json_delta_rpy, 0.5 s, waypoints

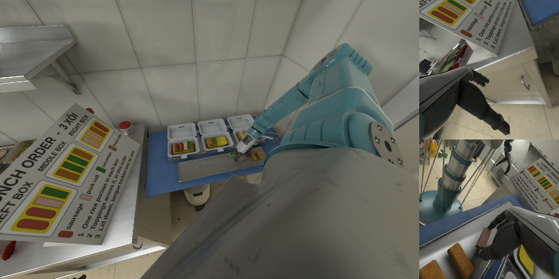R 232 -457 29, 0 0 -100, 28 96 0, 31, tips 15 15 124, 16 77 125, 7 43 65. L 281 237 41, 0 0 -100, -100 0 0, 96, tips 15 12 123, 21 -106 124, 4 -106 125. Base. Head -48 49. Camera 86 -57 627, 44 -48 -76, -74 -67 0

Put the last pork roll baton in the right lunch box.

{"right": {"position": {"x": 2.7, "y": -4.6, "z": 45.8}, "rotation": {"roll": 0.1, "pitch": 0.1, "yaw": -4.0}, "grip": 0.17, "thumb": {"thumb_x": 0.4, "thumb_y": 7.5, "thumb_z": -1.0}, "index": {"index_x": -0.1, "index_y": -7.5, "index_z": -1.0}, "middle": {"middle_x": 0.0, "middle_y": 1.9, "middle_z": -2.9}}, "left": {"position": {"x": 0.1, "y": 0.0, "z": 0.0}}, "base": {"forward": -0.1, "left": -0.1, "turn_left": 0.0}}
